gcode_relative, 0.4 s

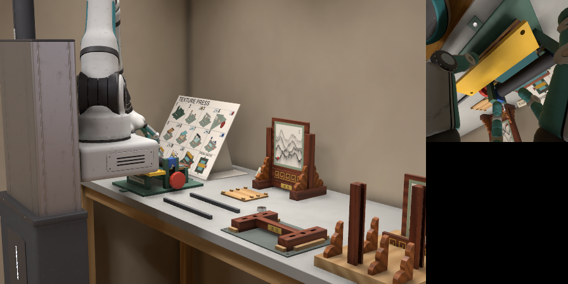R 357 369 125, 38 -3 -93, 92 -8 38, 85, tips 0 -57 146, 111 -36 129, 28 38 147, -28 38 147, -111 -36 130. Base. Camera -514 -1349 494, 55 82 -17, 83 -56 0

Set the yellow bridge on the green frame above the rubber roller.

G91 G1 X-0.3 Y0.2 Z-23.7 A0.3 B9.4 C5.6 S84.7
